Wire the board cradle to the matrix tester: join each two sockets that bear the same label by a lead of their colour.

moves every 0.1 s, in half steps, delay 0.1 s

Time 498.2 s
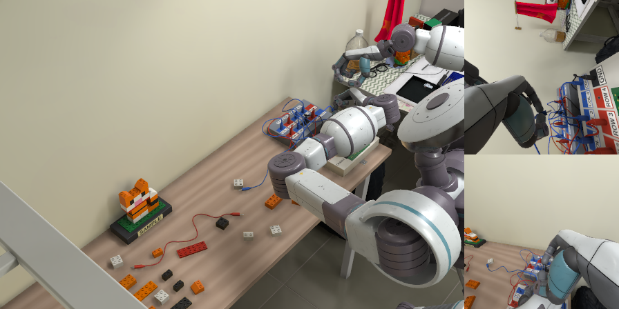C543 R596821687462582457426500567007t525539633i526577635m509554593e743787651 L590853687420559515492515401000t526456634i528431636m509444578e544827579

L535562526494500506500
L518562513497500502500
L505558504
L501546502e508534489
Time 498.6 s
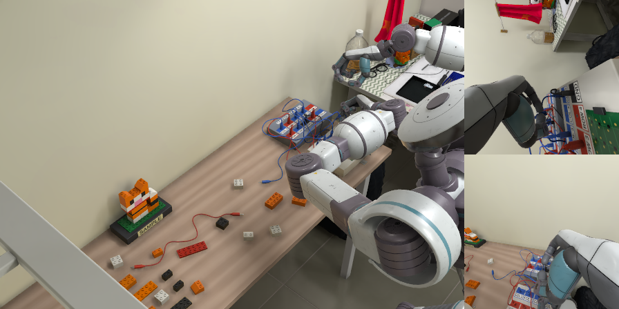C543 R596820687462582458426500567007t525539633i526577635m509554593e743787651 L595866691418556512493511401000t526456634i528431636m509444578e553832581

L500534500t499493497i501507497e503530489
L502520499t499492496i501508496
L502512499t500491496i501509495
Lt501490495i502510494
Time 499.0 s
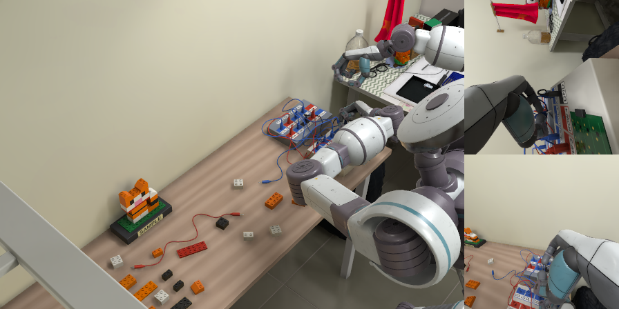C543 R596820687462582458426500567007t525539633i526577635m509554593e743787651 L595871691419557513493512401000t525456634i527431636m509444578e553836579

hold
hold
L499504498498502508500e507512496
L497506495495502516500e515524494
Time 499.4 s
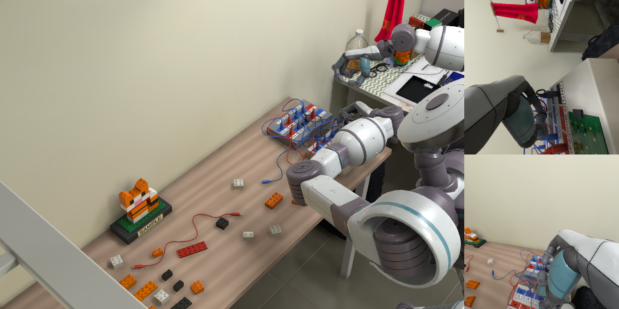C543 R596820687462582458426500567007t525539633i526577635m509554593e743787651 L595871690418556513492511401000t525456633i527431636m509444578e554837579

L499508494495500519500e519526494
L499512494495500516500e516522496
L499514498e512522493
L499516498498500505500e511524491
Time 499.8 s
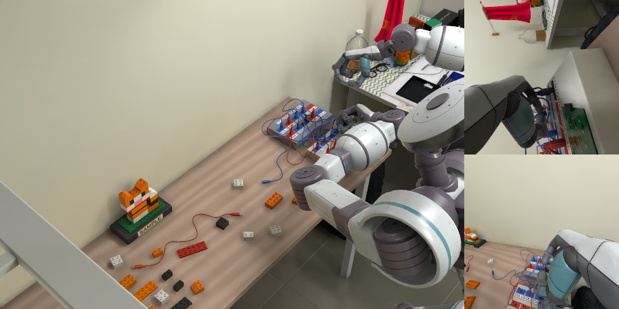C543 R596821687462582458426500567007t525539633i526577635m509554593e743787651 L594872689413548511491508401000t525456633i527431636m509444578e557842578

L500514500
L502512499
hold
hold
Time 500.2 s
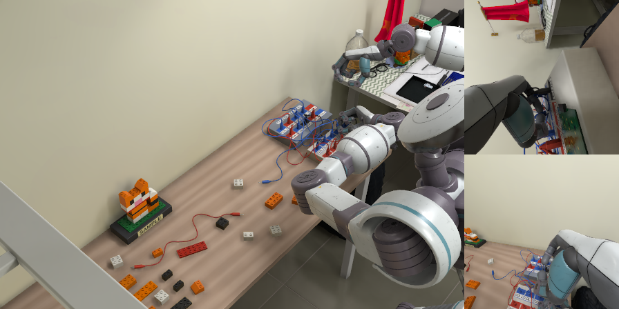C543 R596820687462582458426500567007t525539633i526577635m509554593e743787651 L594873689412547511492508401000t525456633i527431636m509444578e558844577

L503510501
L505508502t501491496i502509495
L508508502t500492496
L510508501i501508496
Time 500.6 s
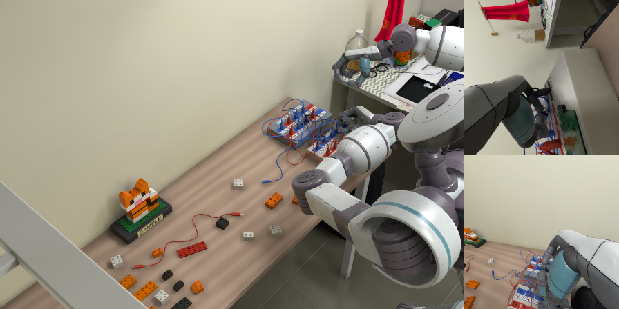C543 R596820686462582458426500567007t525539633i526577635m509554593e743787651 L594873689412547511492509401000t524456634i527431636m509444578e559844577

L512508500t500493497
L512506500t501493497
L510506501
hold
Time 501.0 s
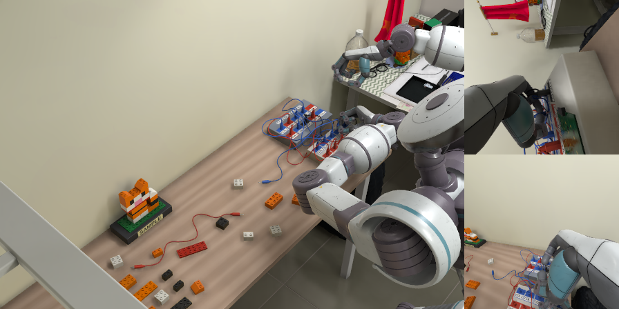C543 R595820687462582458426500567007t525539633i526577635m509554593e743787651 L595874690412547510493508401000t523455633i527431637m509444578e560845578

hold
hold
hold
hold
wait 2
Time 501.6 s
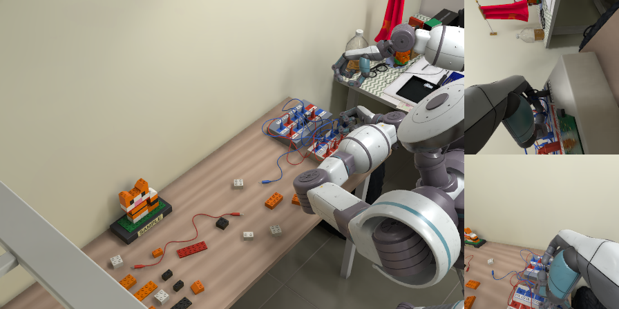C543 R596820687462582458426500567007t525539633i526577635m509554593e743787651 L595874690412547510493508401000t523455633i527431637m509444578e560844578

Lt502490495i502511494m500500501
L508506498t502485493i503516491
L508508498t503484492i504516490
L510510497
Li503517490
L508508498m500500499
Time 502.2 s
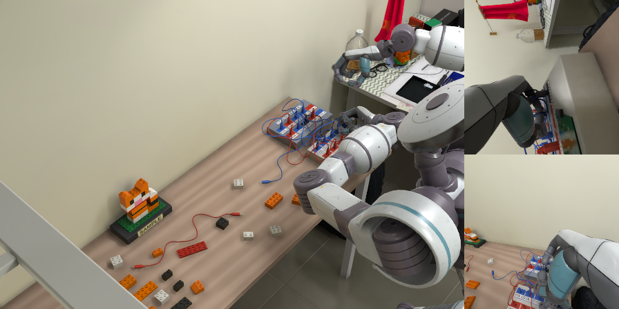C543 R596820687462582458426500567007t525539633i526577635m509554593e743787651 L595874690412547510493508401000t523455633i527430637m509444579e560845578

hold
hold
L510512497
L509518495
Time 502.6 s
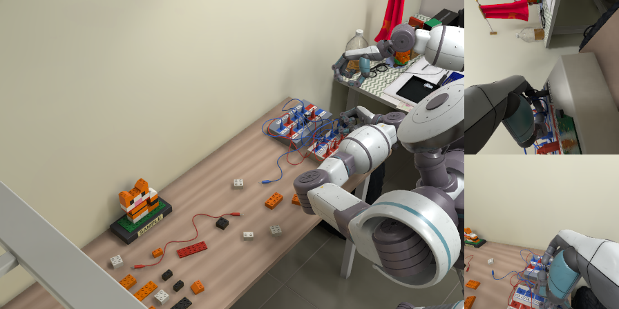C543 R596820687462582458426500567007t525539633i526577635m509554593e743787651 L595874690412547510493508401000t523455633i527430637m509444578e560845578

L511522494
L511526494e505524488
L511530494e507532484
L511532494e507530484
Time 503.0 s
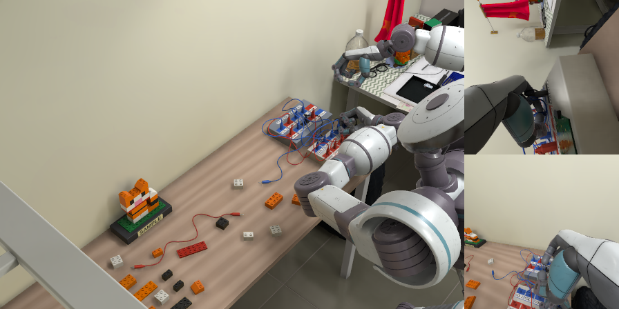C543 R595820686462582458426500567007t525539633i526577635m509554593e743787651 L595875689413548510494510401000t522454633i527429637m509444578e562848576

L511532494e502520487
hold
hold
hold
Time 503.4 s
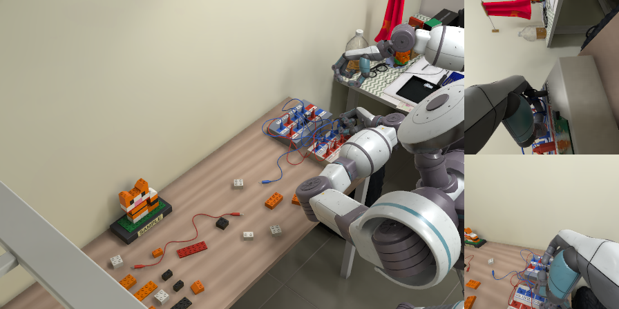C543 R595820686462582458426500567007t525539633i526577635m509554593e743787651 L595876689413549510495511401000t522453633i527429637m509444578e562850575

L510524497
L510518497
L511512496
L513508495
L514510492
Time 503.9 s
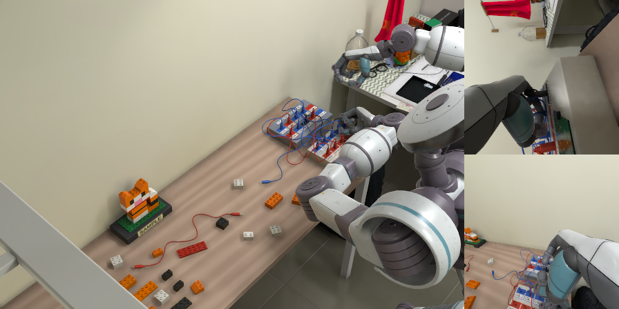C543 R595821687462582458426500567007t525539633i526577635m509554593e743787651 L595875689413549509495510401000t523453633i527429637m509444578e562850575

L516514491
L516518491
L517524493
L515528494
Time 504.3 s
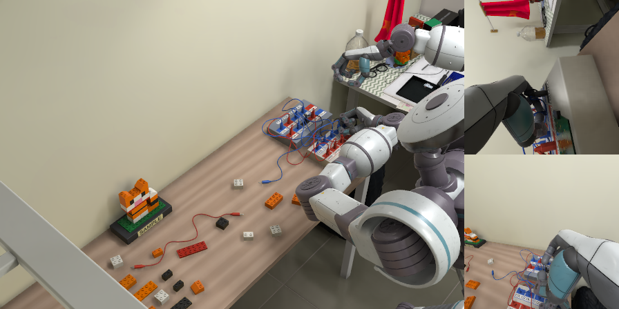C543 R595820687462582458426500567007t525539633i526577635m509554593e743787651 L595875689413548509495510401000t523453633i527429637m509444578e563850575

L514532492494510506500
hold
hold
L515530494
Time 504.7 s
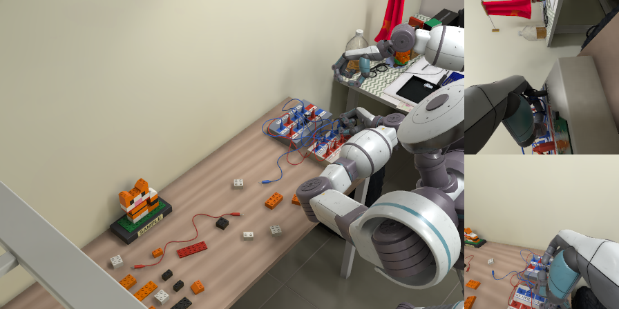C543 R595820686462582458426500567007t525539633i526577635m509554593e743787651 L595876689413549509496512401000t522452632i527428637m509444578e563851575

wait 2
L511524496
L510518497
L506512499
L504504500
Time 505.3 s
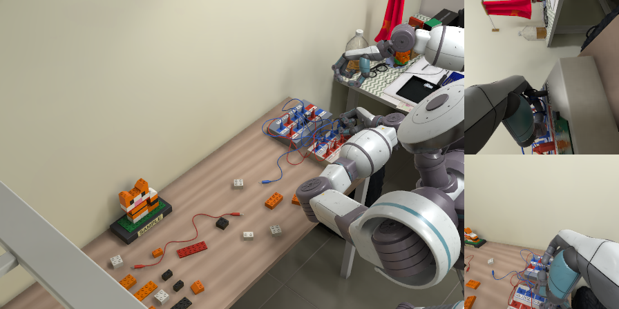C543 R596820686462582458426500567007t525539633i526577635m509554593e743787651 L595875689414549509495511401000t523453633i527428637m509444578e562851575

L504500500
L504494500
L506490499
L506488499
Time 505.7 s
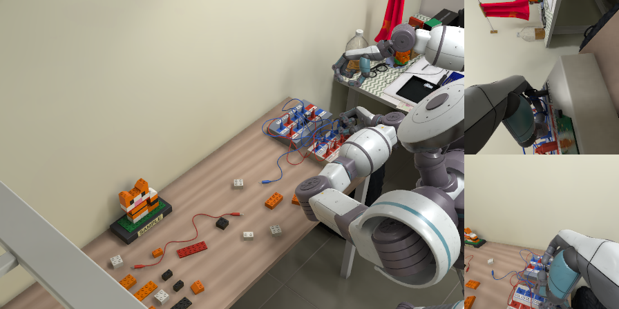C543 R596821687462582458426500567007t525539633i526577635m509554593e743787651 L595875689413548510494509401000t525454633i528430637m509444578e562850575

L505484497
L507482496
L507480496e490486503
L505482497
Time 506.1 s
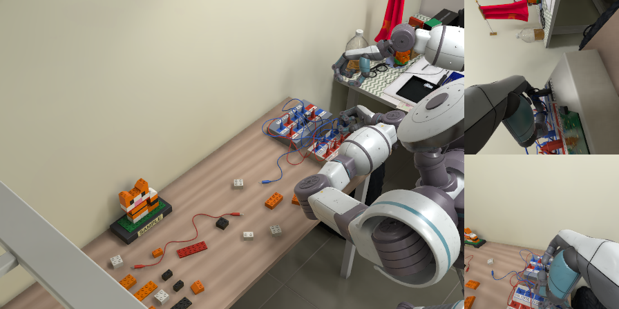C543 R596820687462582458426500567007t525539633i526577635m509554593e743787651 L595872689412547510492507401000t524454633i528430637m509444578e561848576

L503486498
L502490499
L502492499
Lt501488494i502514492
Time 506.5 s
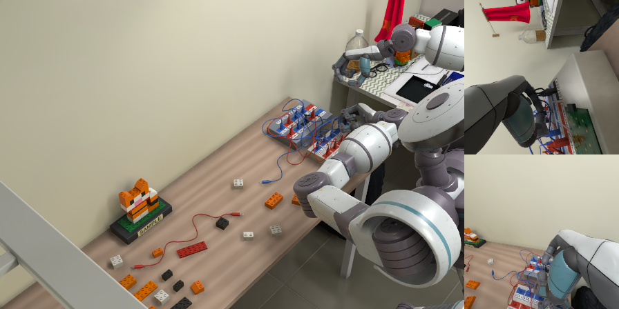C543 R596820687462582458426500567007t525539633i526577635m509554593e743787651 L595869689412546511491507401000t524454634i528431637m509444578e560847576

L500500500t501492496i501510495m500500499
Lt501493496
Lt501492496
Lm500500501
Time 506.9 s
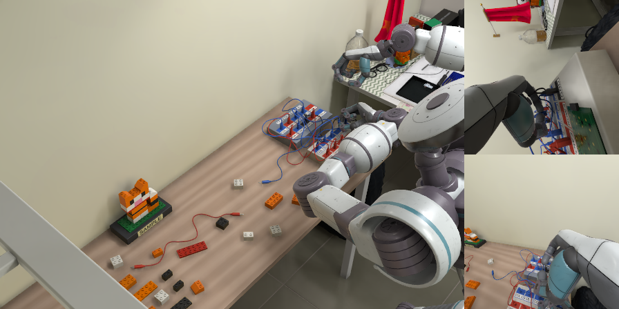C543 R596820687462582458426500567007t525539633i526577635m509554593e743787651 L595869689412546511491508401000t524455634i528431637m509444578e560847576

hold
Lt501493496i501508495
Lt501493497i501508496
hold
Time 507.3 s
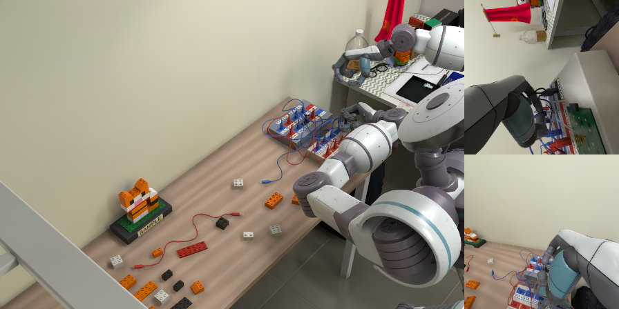C543 R596820687462582458426500567007t525539633i526577635m509554593e743787651 L595869689412546512491508401000t524455634i527431637m509444579e560847576

Lt500494497i501507496
hold
hold
Lt501494497
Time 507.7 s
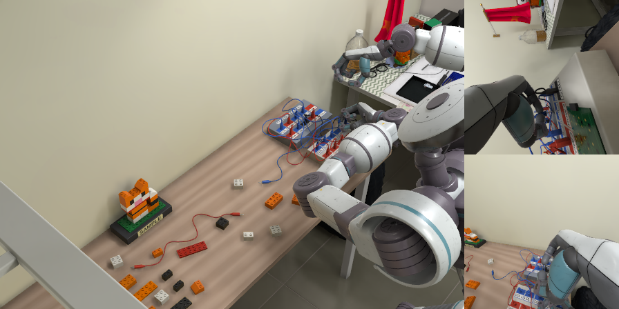C543 R596820687462582458426500567007t525539633i526577635m509554593e743787651 L595869689412546512491508401000t524455634i527431637m509444579e560847576

hold
L500502500
L501506497
L501510497499500503500
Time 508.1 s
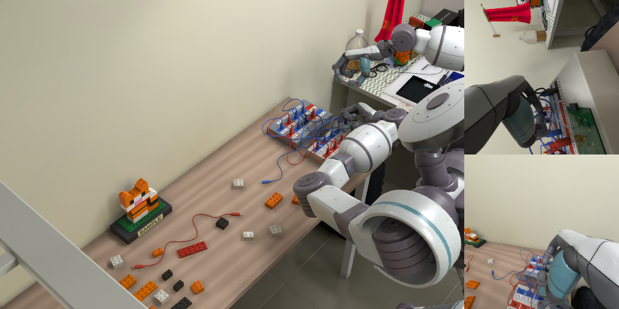C543 R596820687462582458426500567007t525539633i526577635m509554593e743787651 L595869689412546512491508401000t524456634i527431637m509444579e560847576

L498512501
L496510505
L490508510t501493497i502508496
L485506515t501492496i502508495
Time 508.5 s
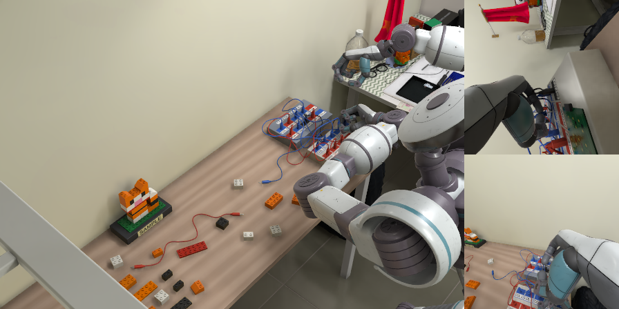C543 R596820687462582458426500567007t525539633i526577635m509554593e743787651 L595871690412545512491507401000t524456634i527431637m509444579e560847576

L484506516t501491496i502509495
L485504518t501490495i502510494
L486502519t501493497i501507496
L485500522t500494498i500506497
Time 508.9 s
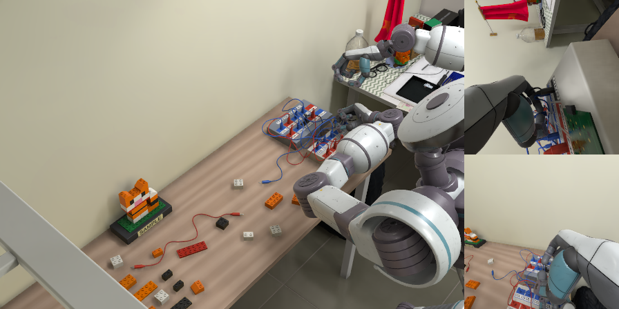C543 R596821687462582458426500567007t525539633i526577635m509554593e743787651 L591872693412546511491507401000t524455634i528431637m509444579e561847577

L485502522
L488502520
L491502512t501494497
L497498504
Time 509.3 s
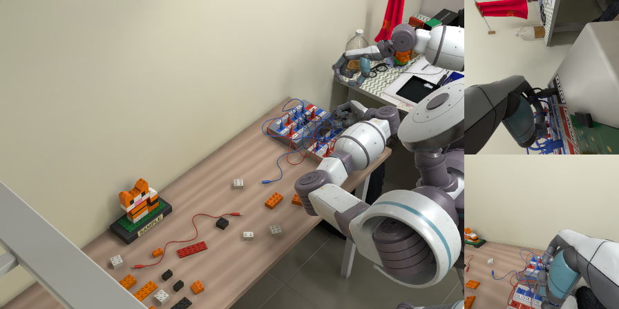C543 R596820687462582458426500567007t525539633i526577635m509554593e743787651 L589872697412545511491507401000t524455634i527431637m509444579e561846577

L504498491e493496499
L513496482
L517496477
L519498476
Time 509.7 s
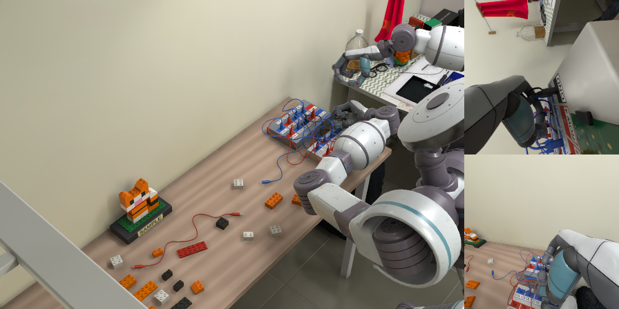C543 R596820687462582458426500567007t525539633i526577635m509554593e743787651 L590871695412545512491507401000t524455634i527431637m509444579e560846577

L518500479
L514498481
L512498484
L509498488
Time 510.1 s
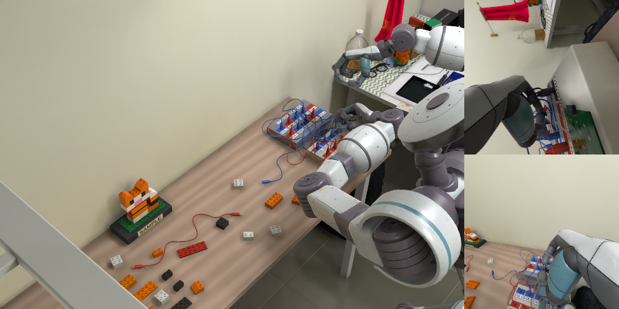C543 R596821687462582458426500567007t525539633i526577635m509554593e743787651 L593871691412546512490507401000t524455634i527431637m509444579e560847576

L505500493
hold
hold
L503500496
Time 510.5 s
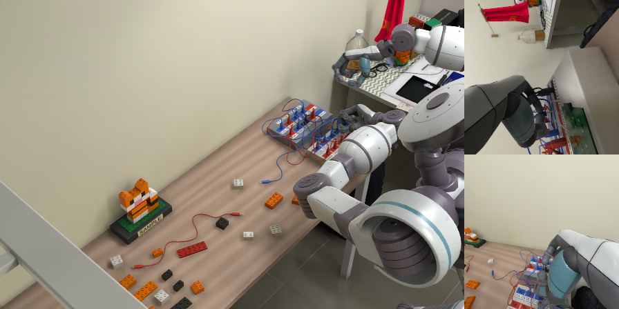C543 R596821687462582458426500567007t525539633i526577635m509554593e743787651 L594871689412545511491507401000t524455634i527431637m509444579e560848576

L504502495
L504506495
L503510496
L501510497t501493497i501508496
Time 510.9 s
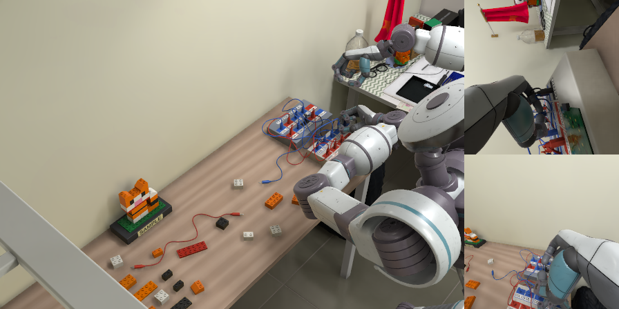C543 R596820687462582458426500567007t525539633i526577635m509554593e743787651 L595872689412546511491507401000t524455634i527431637m509444579e561848575

L500510500t501492496i502509495
L500510500t501491496
Lt501490495i502510494
Li502511494
hold
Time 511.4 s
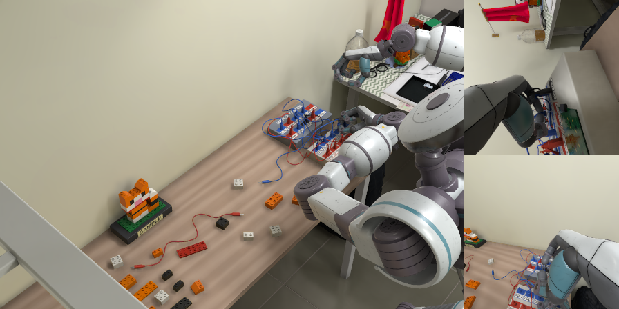C543 R596820687462582458426500567007t525539633i526577635m509554593e743787651 L595872689412546512491508401000t524455634i527431637m509444579e561849575

hold
L500504500
L500500500
L500498500
L498496501
